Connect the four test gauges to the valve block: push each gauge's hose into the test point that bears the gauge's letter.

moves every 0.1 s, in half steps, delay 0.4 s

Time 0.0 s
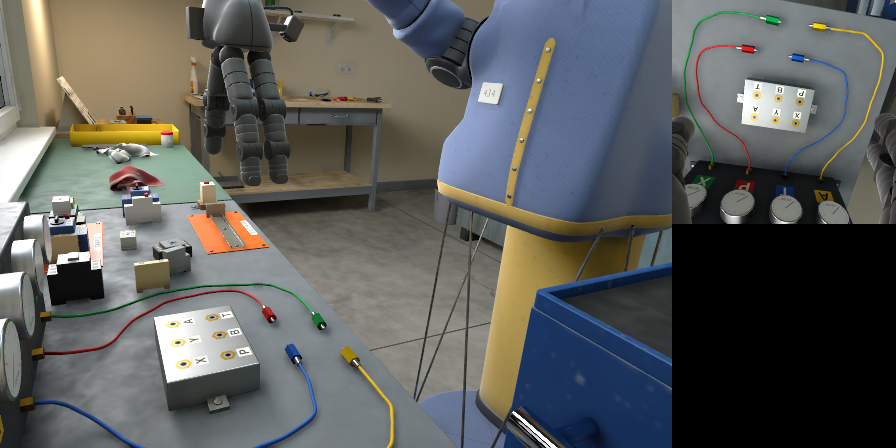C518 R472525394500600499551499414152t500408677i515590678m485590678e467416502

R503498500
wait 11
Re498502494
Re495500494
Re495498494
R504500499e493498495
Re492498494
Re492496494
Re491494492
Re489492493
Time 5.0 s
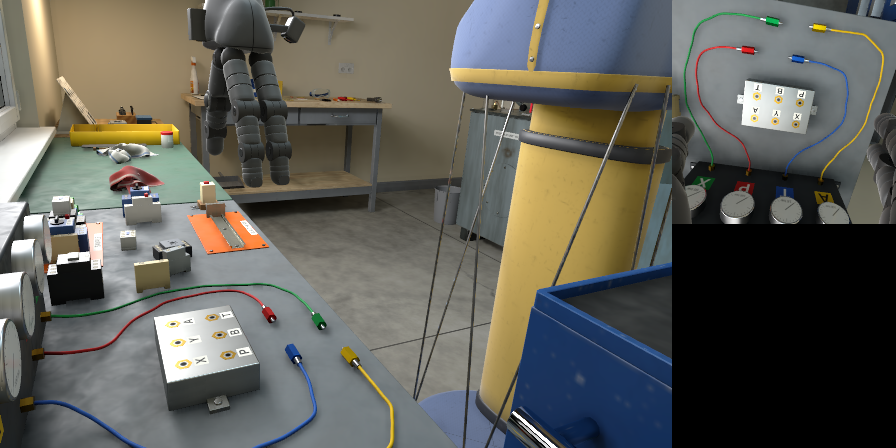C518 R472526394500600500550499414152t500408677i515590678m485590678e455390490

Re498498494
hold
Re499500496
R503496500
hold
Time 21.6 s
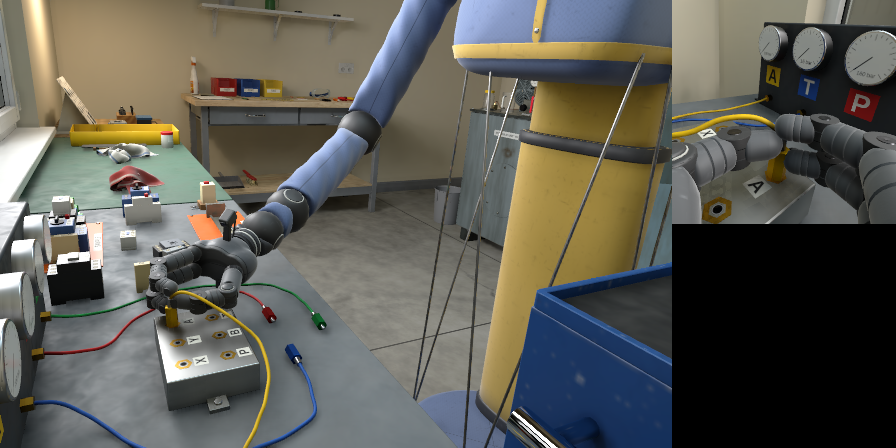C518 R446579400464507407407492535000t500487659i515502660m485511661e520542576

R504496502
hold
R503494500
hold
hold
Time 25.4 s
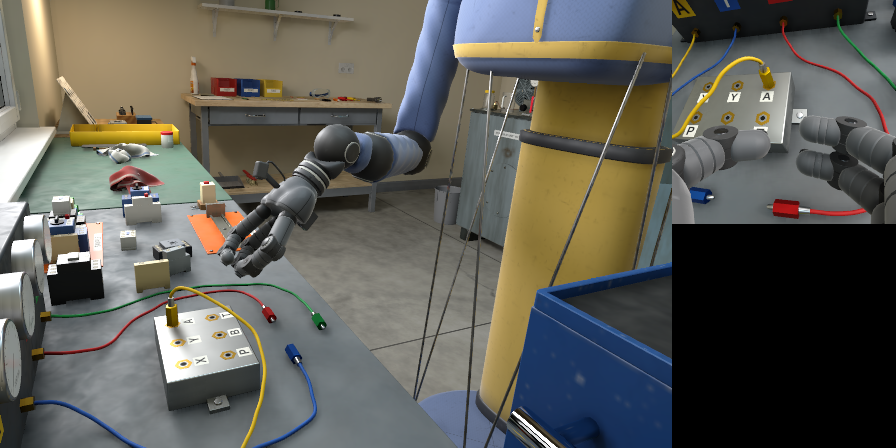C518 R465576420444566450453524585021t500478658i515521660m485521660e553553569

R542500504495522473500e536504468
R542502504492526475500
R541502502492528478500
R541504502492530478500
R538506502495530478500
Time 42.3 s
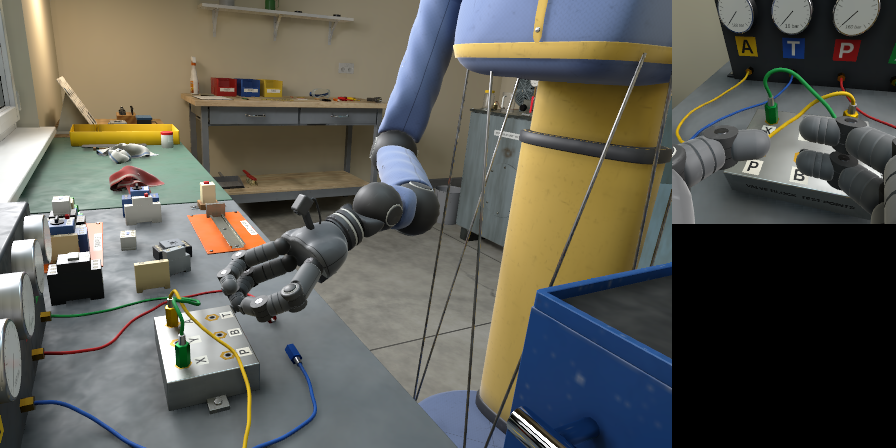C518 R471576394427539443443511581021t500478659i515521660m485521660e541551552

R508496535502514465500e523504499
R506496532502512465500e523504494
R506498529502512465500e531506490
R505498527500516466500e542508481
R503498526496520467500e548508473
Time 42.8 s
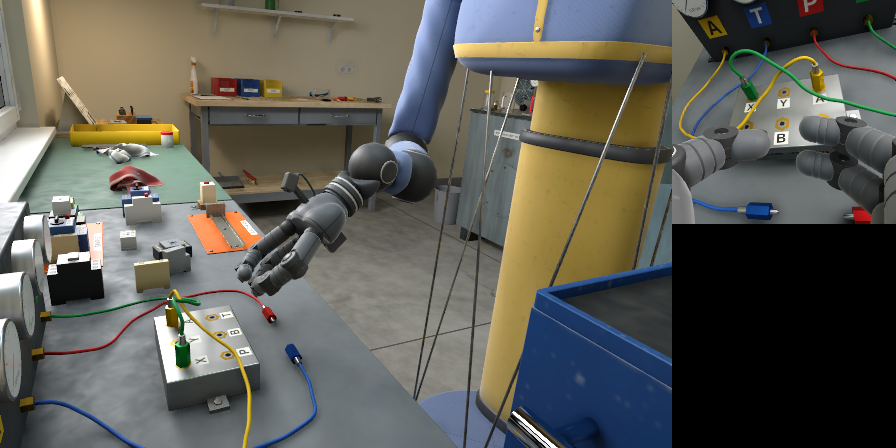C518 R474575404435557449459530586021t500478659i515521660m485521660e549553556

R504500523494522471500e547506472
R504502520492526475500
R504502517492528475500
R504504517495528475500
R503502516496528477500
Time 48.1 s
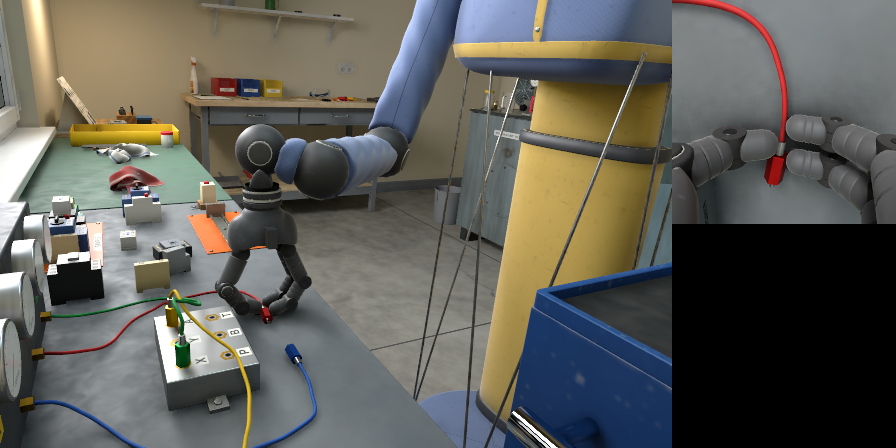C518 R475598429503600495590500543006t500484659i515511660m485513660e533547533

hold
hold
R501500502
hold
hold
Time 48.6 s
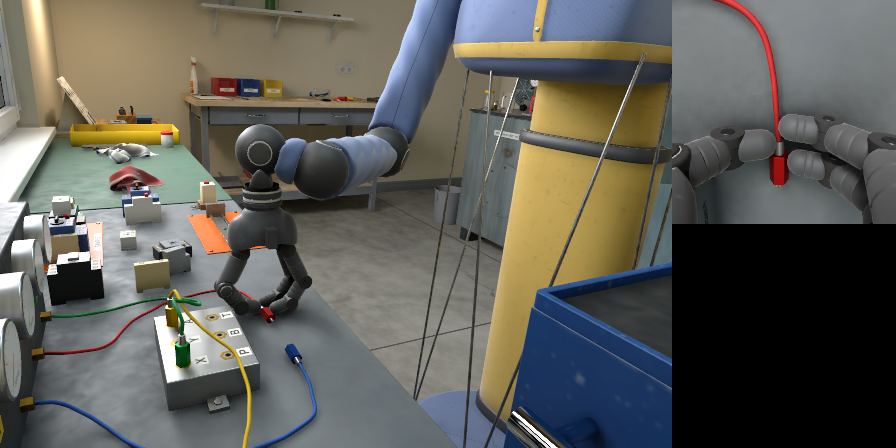C518 R475598429502600495590500543004t500482659i515505660m485514660e532547533

hold
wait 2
R502492499500494503500
R503484497499488506500
R503478497496482511500
R506476498491476518500i500497498
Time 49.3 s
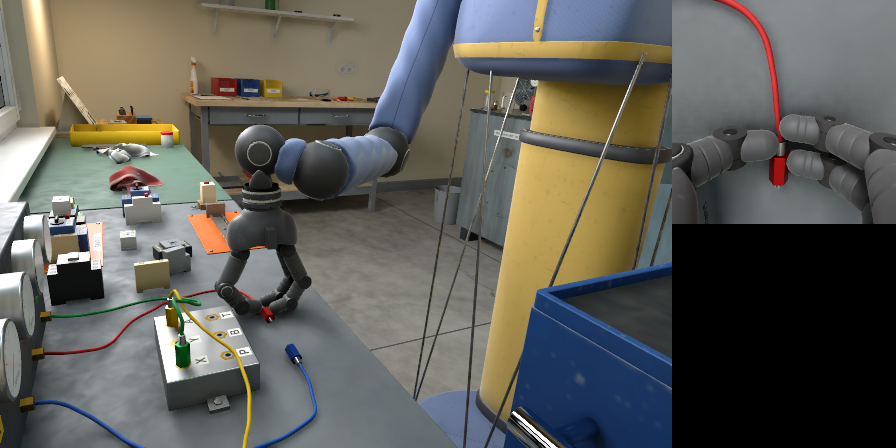C518 R475598429503600495590500543003t500484659i515506660m485513660e533547533

R507478496491474520500t500504498m500497499
R506480495491472523500
R505482493492472525500t500505498i500496498m500496499
R505482493492472525500
R505482493495472525500t500506498i500495498m500496498
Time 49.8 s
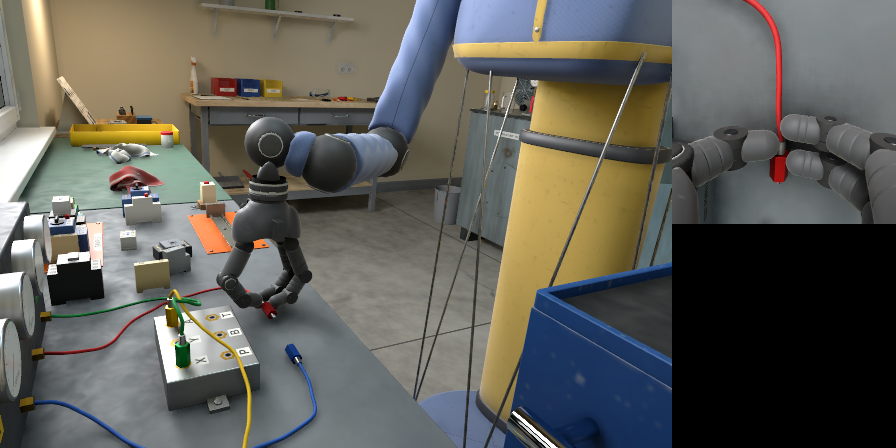C518 R475594429495600492583508555002t500485658i515506660m485513660e534548537

R506482492495474525500t500506497i500494497m500495497
R506482492493474526500t500506497m500494497
R508482491495474528500t500507496i500493497
R507482489495476528500
R505482488496476529500t500508496i500493496m500493497
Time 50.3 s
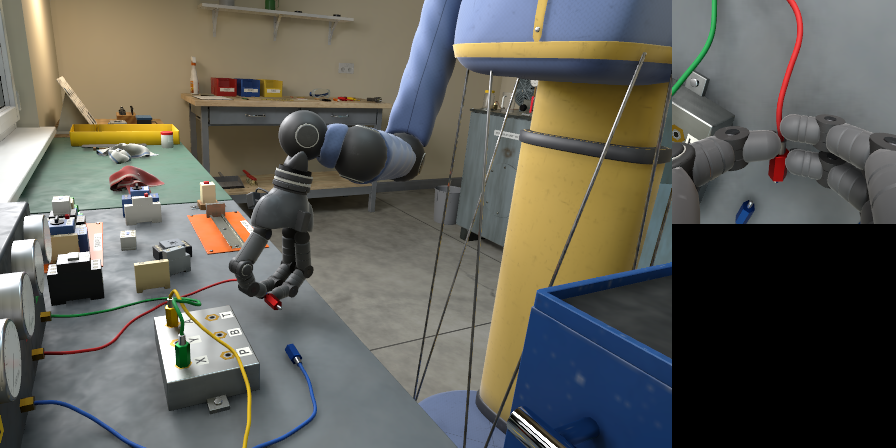C518 R475590427478596482562528573001t500486658i515506660m485512660e545552543

R508484488497476528500i500493496e550506529
R508482485497474528500t500509495i500492495m500492496e538504536
R507482484497474528500
R507484484499476530500t500510494i500491495m500491495
R507482481501476530500
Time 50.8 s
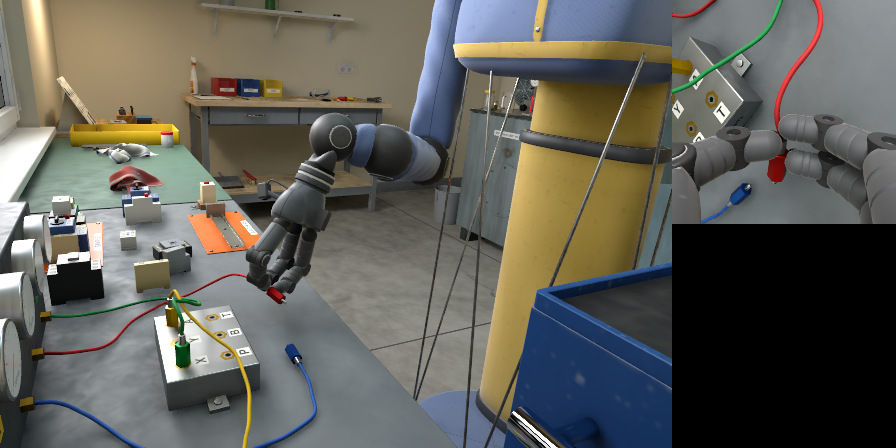C518 R476585424461587471534543583000t500487658i515505660m485512660e561554547

R509482480503474529500t500511494
R508482478505474527500m500490495
R506482476505476527500t500512493i500490494e466496531
R507482474503478529500m500489494e463494528
R508484472500478531500t500512492i500489493e468494524
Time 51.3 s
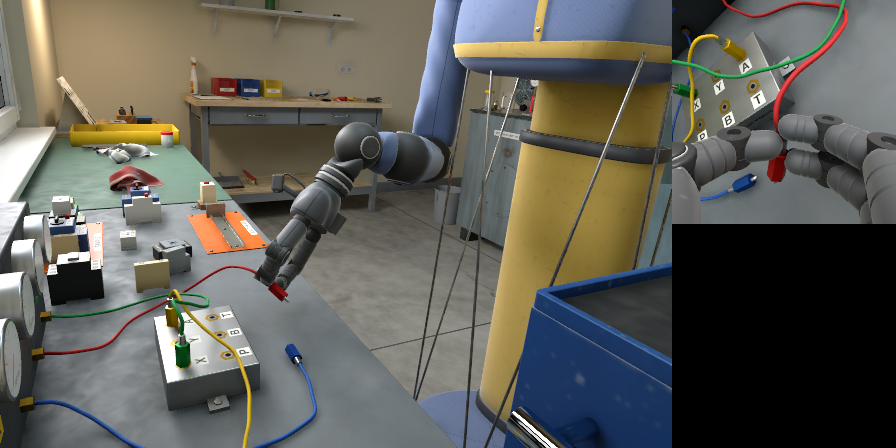C518 R477581420448576461505548588000t500487658i515505660m485512660e563555557

R507484471498480533500t500513492m500488494
R506484469497482534500i500488493
R504484468497484534500t500514491m500487493
R504488468498482533500i500488492
R503488466503480532500t500515491i500487492e456490513
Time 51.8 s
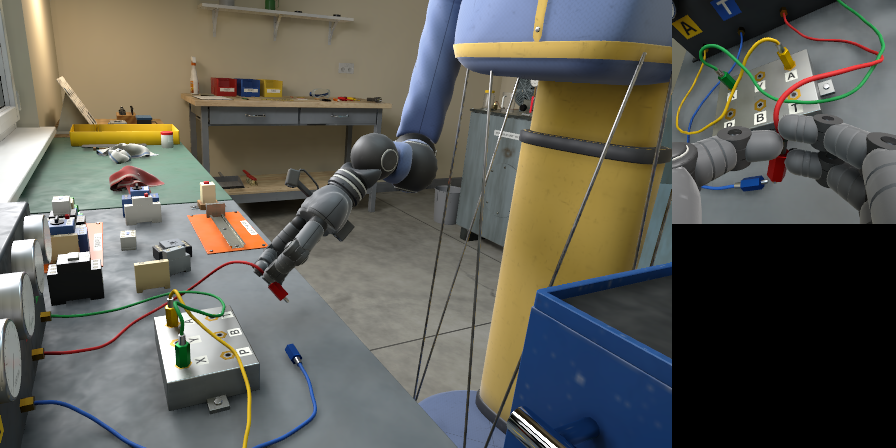C518 R478576413438561451470540587000t500487658i515505660m485512660e555553563

R502490467504478530500t500515490m500486492
R499490464504478530500t500516490i500487491
R498494460507478530500i500486491m500485492
R493496457506480532500
R488500458503480532500
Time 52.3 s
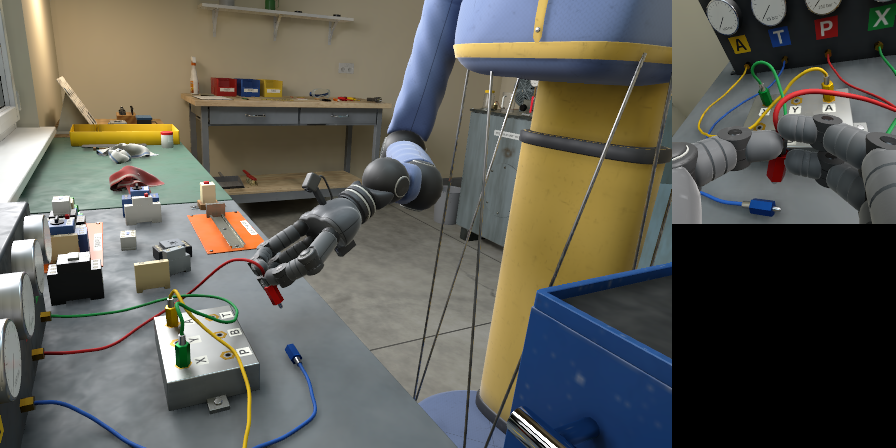C518 R478573405432543440448529580000t500488658i515504660m485512660e547552566

R482504460500482531500t500516489e445484491
R478508461499484527500
R477506462495490519500
R478500467493494514500
R485498476495498507500
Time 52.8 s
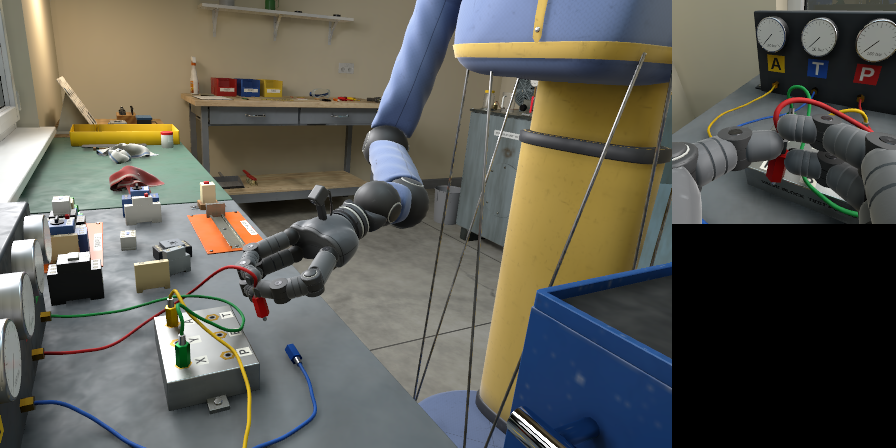C518 R476571393435525428427504568000t500488658i515504660m485511661e536549564

R490498485497500503500
hold
R500498497
hold
hold
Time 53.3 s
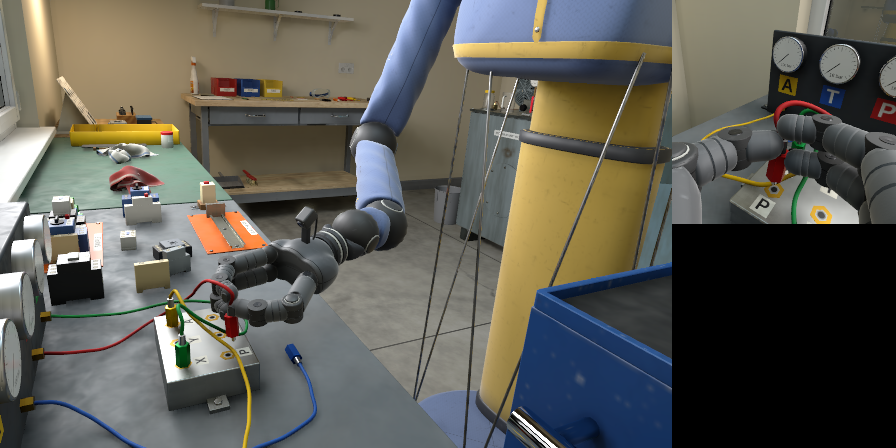C518 R469572383438512423422493562000t500488658i515504660m485511661e529547558

R503498500
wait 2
R503492503501500504500
R504488507502500506500
R509492514504500507500
R511502517504500507500e496498514
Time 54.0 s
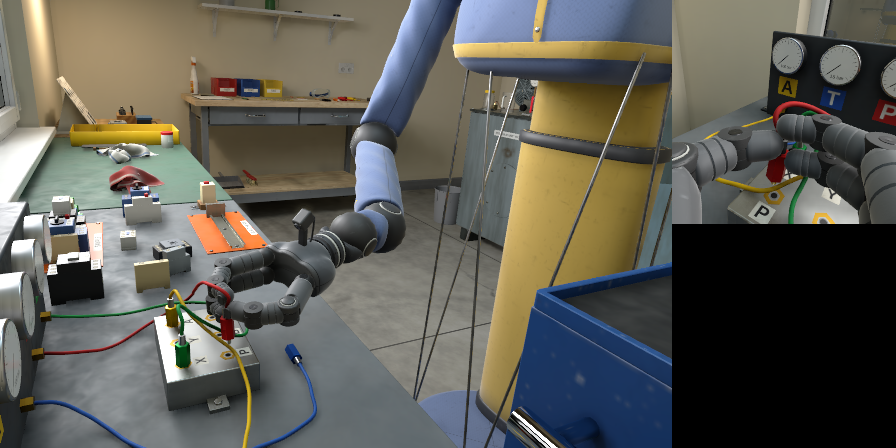C518 R469573383438512423422494562000t500488658i515504660m485511661e529547557

R510512512502500506500e496498508
R507518505501500504500
R503518497
R501514492
R496506485
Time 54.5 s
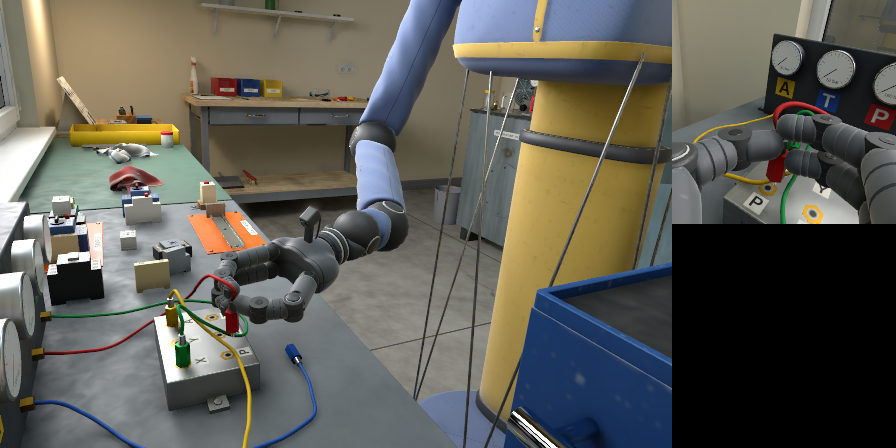C518 R470572386437510423422488562000t500488658i515504660m485511661e528547559

R492500478
R492498475
R494498474
R496498480
R497498487
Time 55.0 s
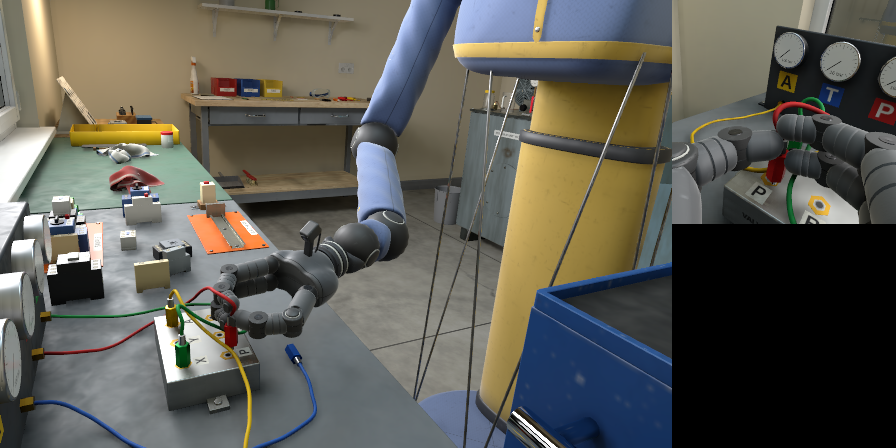C518 R469576384437509423423487562000t500488658i515504660m485511661e529547557

R503496500e491498502
R509494514e492498515
R509494521
R508494516
R506496508
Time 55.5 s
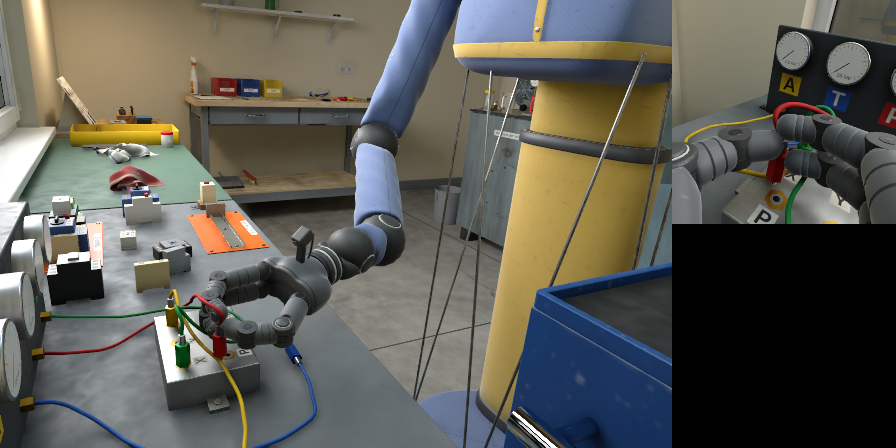C518 R467576379437509423423487562000t500488658i515504660m485511661e529547552

R504498502
hold
hold
R503500500t500518488i500485490m500484491
R502504499
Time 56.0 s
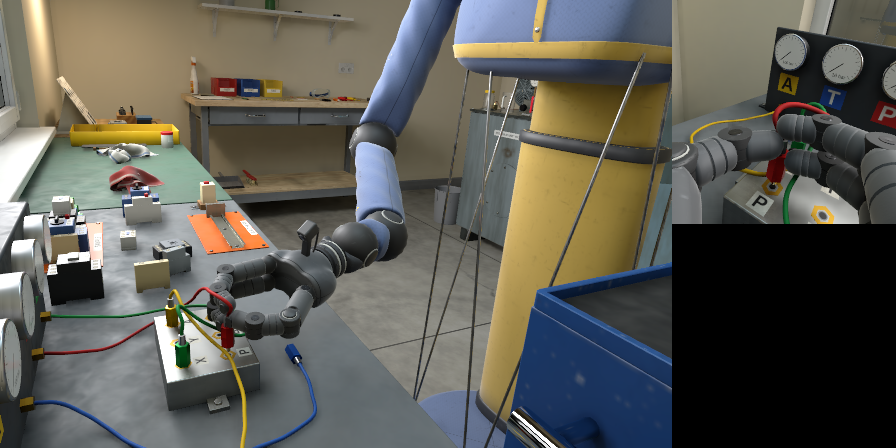C518 R469576383437510423423487562000t500488658i515504661m485511661e528547555

R502506499m500483490
R503506500
R503506500
R504510502
R504514502
R504516502
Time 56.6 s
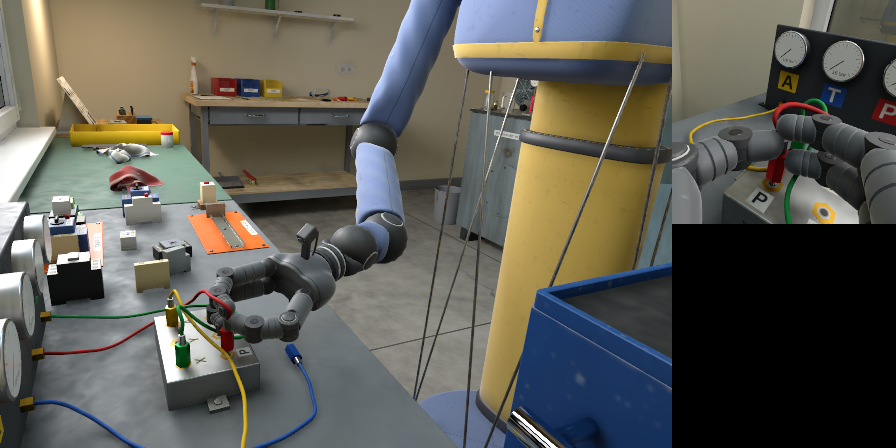C518 R469577383437509423423487562000t500488658i515504660m485511661e529547555

R504518502
R505522503
R505526503
R507528505
R505526503
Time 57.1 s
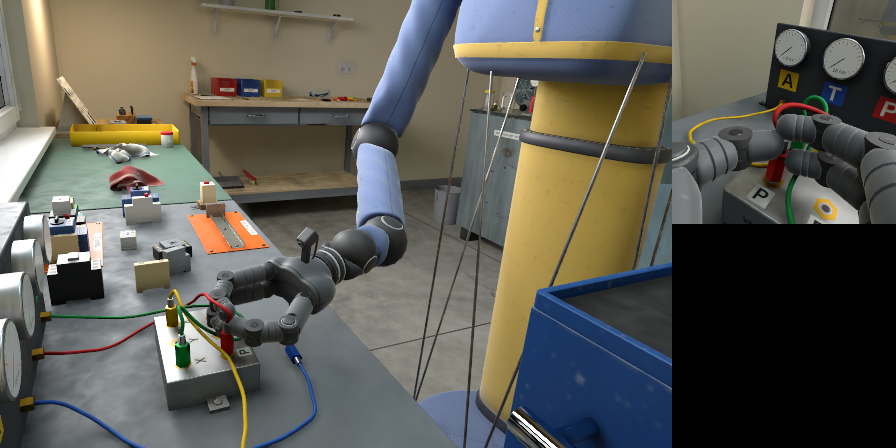C518 R469578383437509423423487562000t500488658i515504660m485511661e529548555

R507530505
R505534506
R502500499500500500500
R501498502503500500500
hold
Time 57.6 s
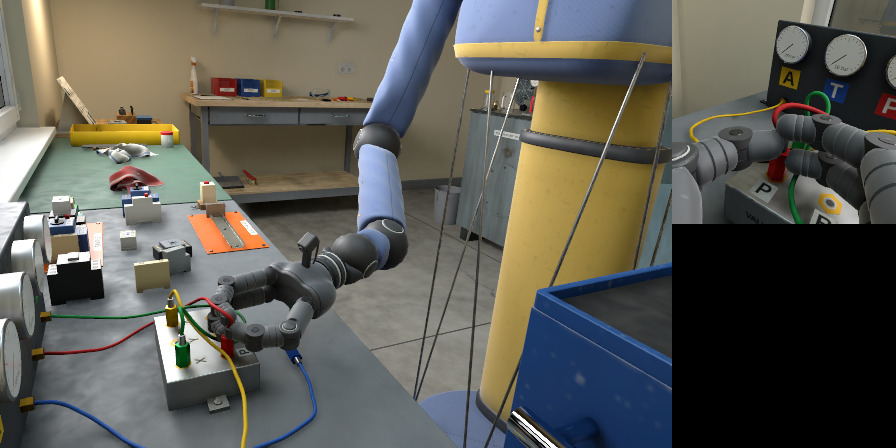C518 R469580382437508423423487562000t500488658i515503660m485512661e530548554

hold
hold
hold
hold
R503498503
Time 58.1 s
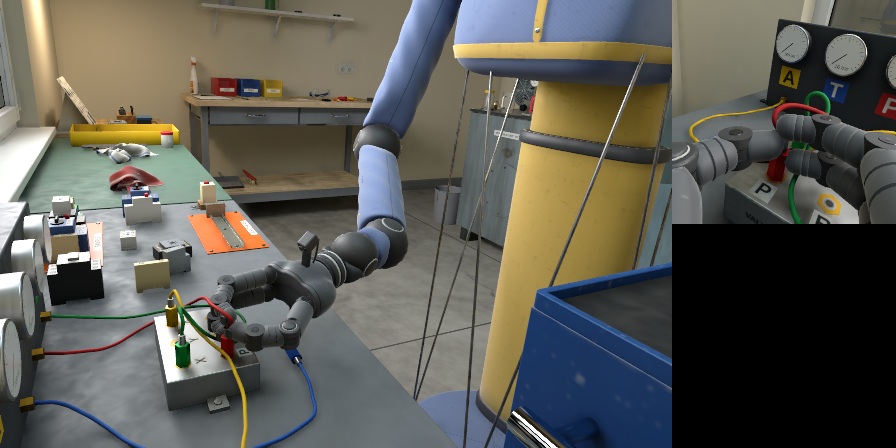C518 R469579382437509423423487562000t500488659i515503660m485512661e531548554

R503496503
hold
R503494503
hold
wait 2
R503496500i500485490
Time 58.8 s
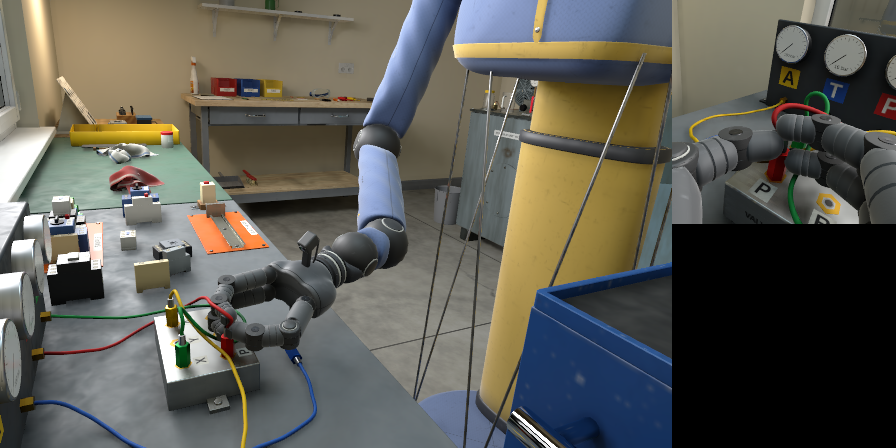C518 R469579383437509423423487562000t500488659i515503660m485512661e531548555

Rt500512491i500493493m500489492
R503498500t500500497i500507498m500500497
Rt500491500i500517500m500509499
Rt500489500i500517500m500510499
Rt500489501i500515501m500510500
Rt500495500m500504500
Rt500499500i500506500
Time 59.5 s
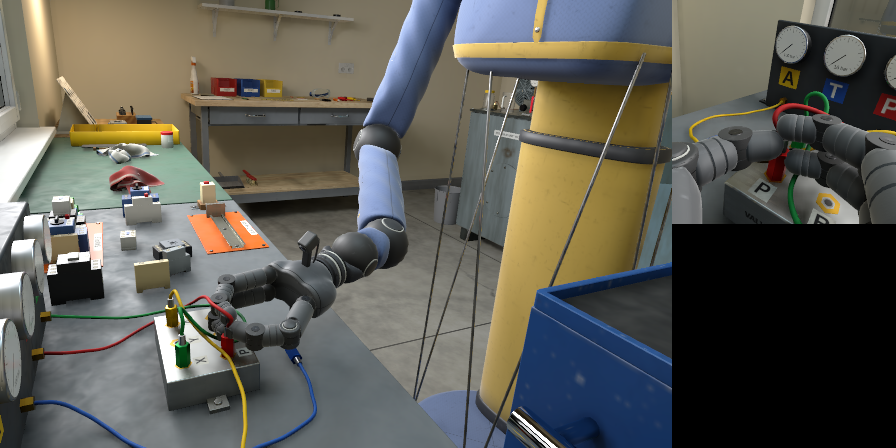C518 R469579383437509423423487562000t500488658i515505660m485512661e531548555

Rt500501500i500503500
hold
hold
R514496517502500499500i500499500
R528494534504498499500i500499501e501498538
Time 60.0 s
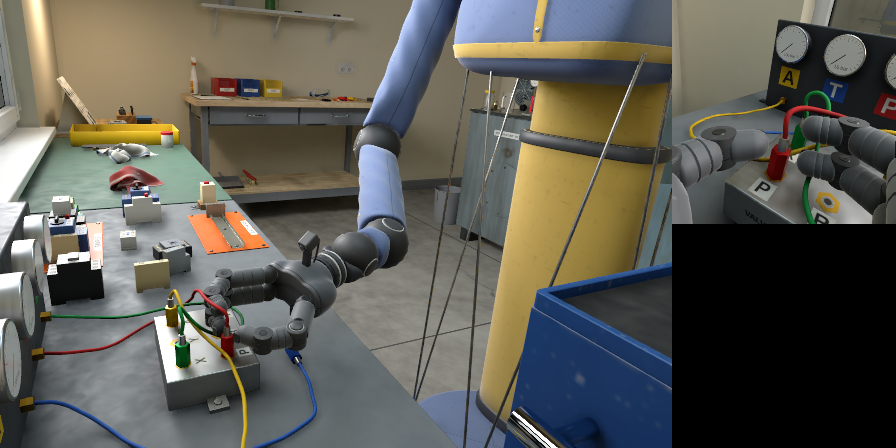C518 R469579383437509423423487562023t500476658i515523660m485522660e531548555

R540490545514498499500i500498501e496496552
R544488550523498496500i500497500e496494555
R539486541530498499500e495494541
R530486530534498500500e489494522
R527488517537498501500e490496503
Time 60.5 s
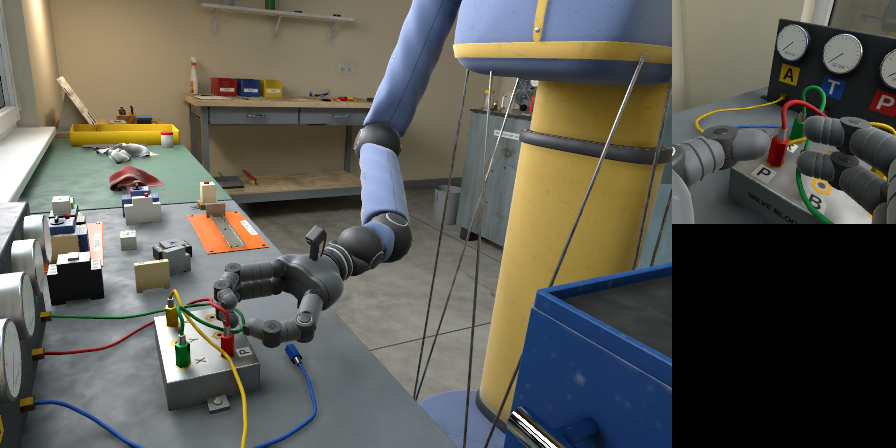C518 R473579388437512423422485561023t500477658i515524660m485522660e531548559

R523490512538500502500e492498491
R523488509539498504500e493500479
R522490508538498502500e494500471
R521492506537500501500e494502461
R520494502538500499500
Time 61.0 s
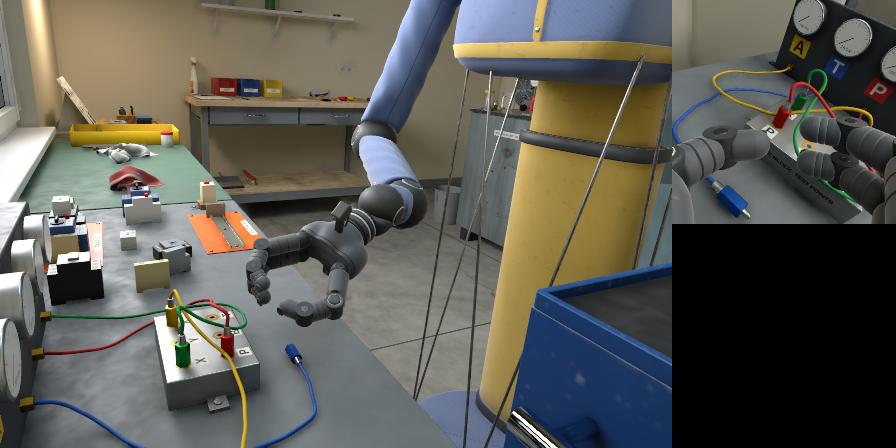C518 R481577396439533428421471554021t500477658i515521660m485522660e530547568

R517496496539498497500
R513496494537498495500
R513498494537496495500
R511500491537494495500e448476421
R506502492539492494500e433466423
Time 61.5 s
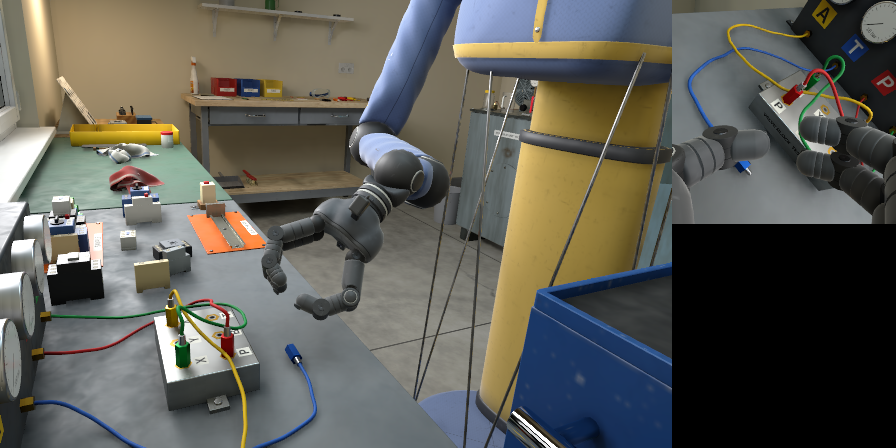C518 R486576399439555443421453539021t500477658i515521660m485522660e528547560

R504504492536490493500e435464431
R505506491535486492500e454472445
R502508490534486488500
R501506492533484483500
R501506492532484482500
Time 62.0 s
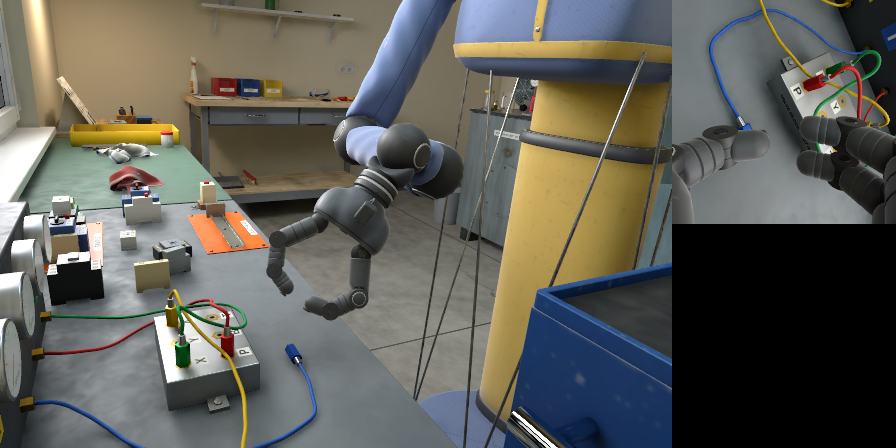C518 R490577398446576463416448515021t500477658i515521660m485522660e518542542

R502508493527484483500
R499508493527482483500
R499512496526480481500
R498512494524480482500
R499512496520480483500
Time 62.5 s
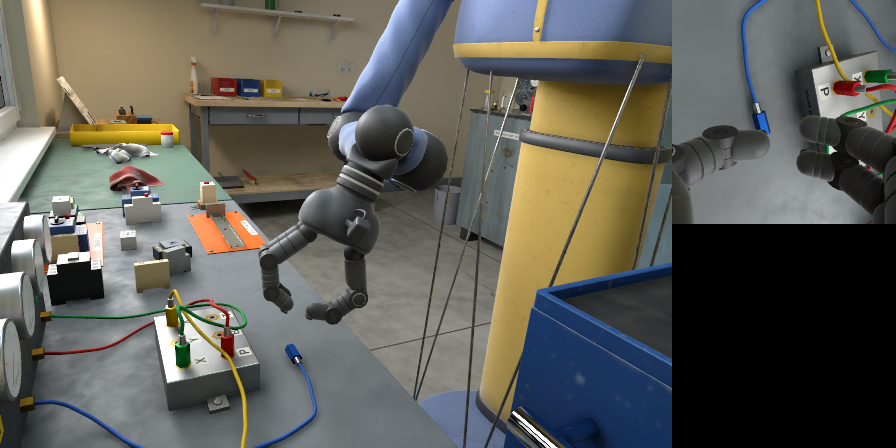C518 R490580397461590481410458488021t500477658i515521660m485522660e514539530

R499510496516484484500
R500510497510488487500
R500506497506492492500
hold
hold
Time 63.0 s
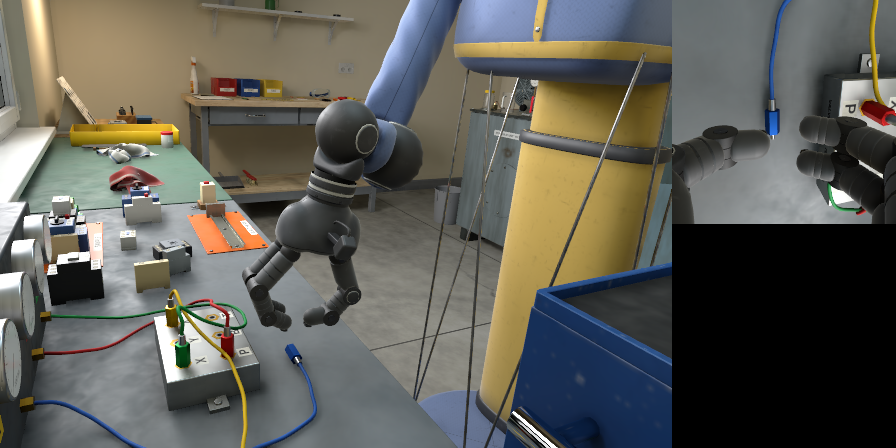C518 R489584396480598496409480464021t500477658i515521660m485522660e524541519

hold
R502498499500500500500
Rt500497500i500503500m500503500
R509506495500502497500
R514518491502502493500i500503500
R517530486505502491500
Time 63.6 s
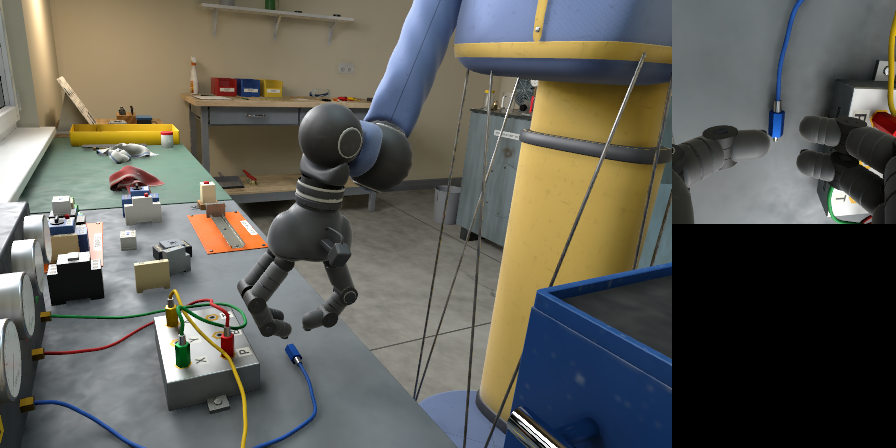C518 R489586396485599499410486459021t500477658i515521660m485522660e528542516

R520538483505502488500
R519538489505502488500
R517532496505500491500
R510522500503500495500
R506512501
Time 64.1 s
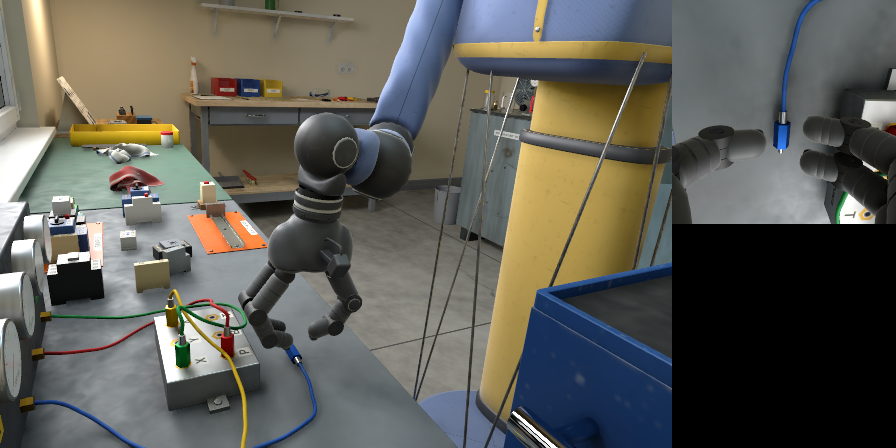C518 R491590394490600501409492460027t500474658i515524660m485524660e533542512

hold
hold
hold
hold
Rt500505500i500496500m500496500
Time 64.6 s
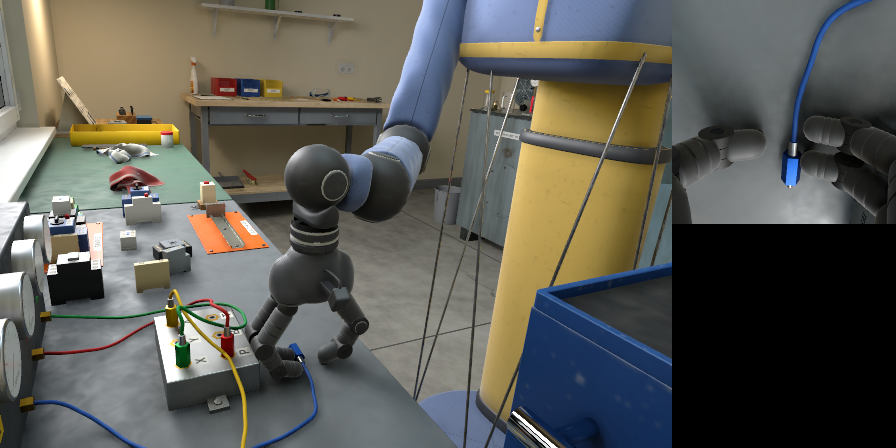C518 R495598393498600505408500460027t500474658i515524660m485525660e540543506

Rt500506500i500495500
Rm500496500
R501498502t500503500i500495500m500496500
Rt500502500i500495500m500496500
R503498500t500502500i500495500m500496500
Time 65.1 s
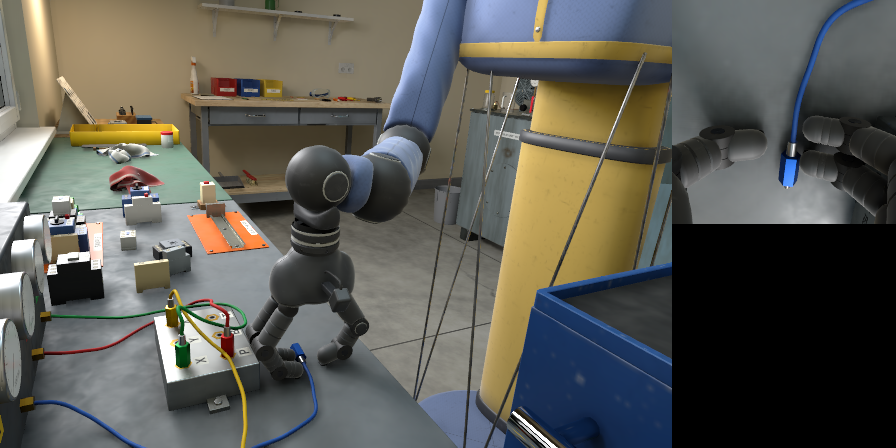C518 R495598393498600505408500460024t500477658i515523660m485523660e540543507

Rt500503500i500495500m500496500
Rt500503500i500495500m500496500
Rt500504500i500495500m500496500
Rt500504500i500495500m500496500
Rt500504500i500495500m500496500
